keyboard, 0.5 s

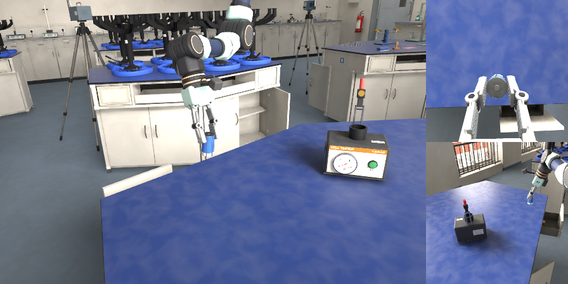R -25 305 776, 21 93 -30, -78 -3 -63, 32. Base. Camera 608, -2 39 92, 100 4 0

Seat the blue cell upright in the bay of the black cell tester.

> d70 r23 s11 i2 q20 j4 x13
